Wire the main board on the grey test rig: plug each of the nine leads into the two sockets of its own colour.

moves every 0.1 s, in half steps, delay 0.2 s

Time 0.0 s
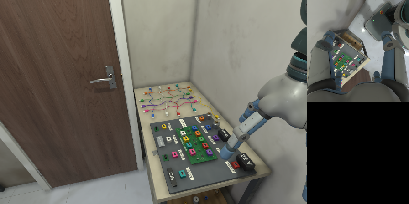C534 R559566304500600500400500491160t500407658i593500658m500593658r407500658e549522236

hold
B500500502
B500500509
B500500518
B500500527
R498500501 B500500535
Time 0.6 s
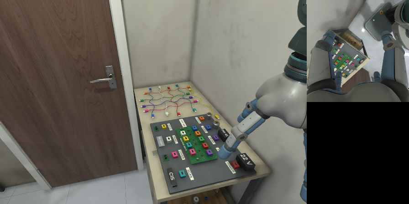C534 R557566305500600500401500489160t500407658i593500658m500593658r407500658e548522237

B500500543
B500500551
B500500557
B500500562
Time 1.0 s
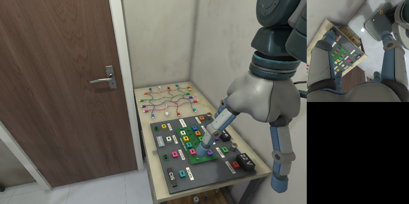C534 R543566310500600500403500476160t500407658i593500658m500593658r407500658e543522241

R498500499 B500500567
B500500572
B500500577
B500500580
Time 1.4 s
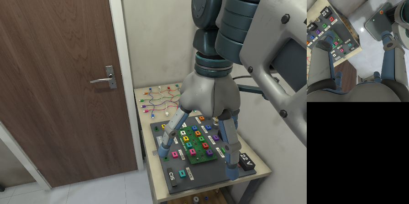C534 R516566314500600500411500455160t500407658i593500658m500593658r407500658e534522246

B500500581
B500500582
B500500582
B500500581
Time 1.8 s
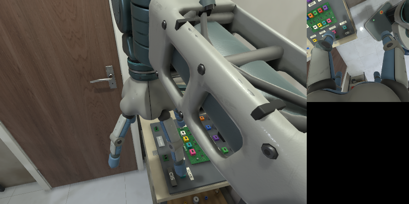C534 R488566312500600500425500434160t500407658i593500658m500593658r407500658e522522250

B500500579
B500500577
B500500573
B500500568
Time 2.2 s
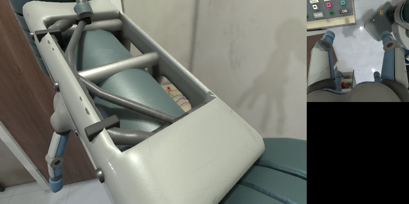C534 R465566304500600500440500420160t500407658i593500658m500593658r407500658e509522251

B500500562
B500500556
B500500549
B500500542
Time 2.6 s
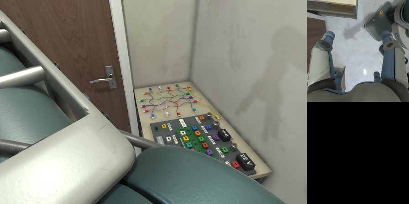C534 R445566293500600500457500410160t500407658i593500658m500593658r407500658e499522250

R502500501 B500500534
B500500526
B500500517
R501500502 B500500508
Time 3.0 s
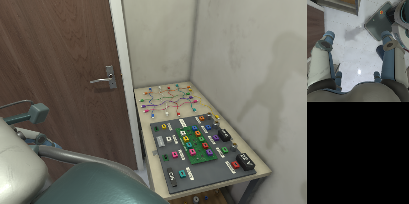C534 R435566285500600500467500405160t500407658i593500658m500593658r407500658e494522248

B502500502
B506500500
B512500500
B518500500
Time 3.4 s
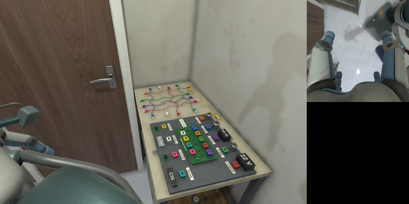C534 R434566285500600500468500405160t500407658i593500658m500593658r407500658e492522248

B524500500
B530500500
R498500499 B536500500
B541500500
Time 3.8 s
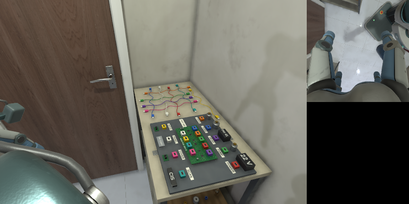C534 R422566288500600500468500405160t500407658i593500658m500593658r407500658e483522251

B546500500
B551500500
B555500500
B558500500
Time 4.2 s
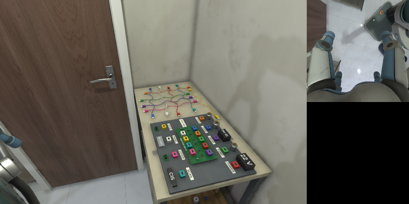C534 R402566295500600500468500405160t500407658i593500658m500593658r407500658e464522258

B562500500
B565500501
B568500501
B570500501
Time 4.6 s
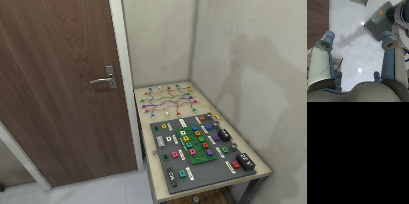C534 R379566303500600500468500405160t500407658i593500658m500593658r407500658e438522266

B571500500
B572500500
B573500501
B573500501
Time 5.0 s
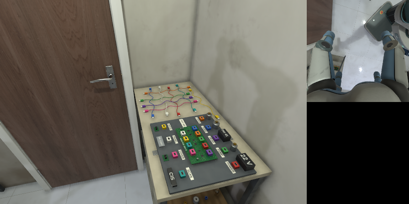C534 R346566314500600500469500405160t500407658i593500658m500593658r407500658e408522276

B572500501
B571500500
B570500500
B568500500
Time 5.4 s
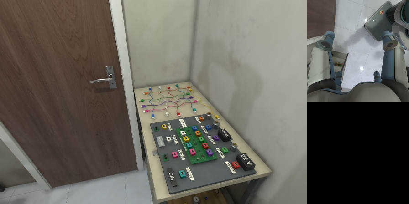C534 R316566324500600500469500405160t500407658i593500658m500593658r407500658e378522286

B566500501
B562500501
B559500501
B555500500
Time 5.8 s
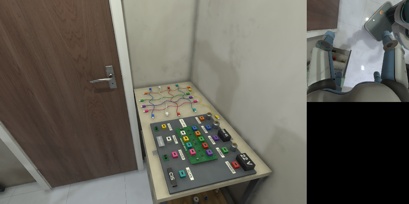C534 R291566331500600500469500405160t500407658i593500658m500593658r407500658e351522295

B551500500
B546500500
B541500500
B536500500
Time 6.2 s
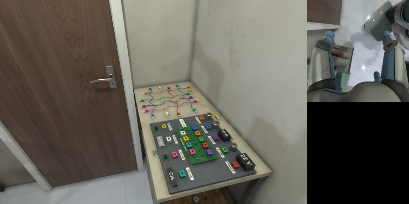C534 R270566339500600500469500405160t500407658i593500658m500593658r407500658e329522303

B531500500
B525500500
B518500500
B512500500
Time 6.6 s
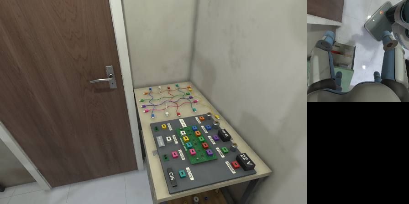C534 R256566343500600500469500405160t500407658i593500658m500593658r407500658e316522307

B507500500
hold
B501500496
B503500490
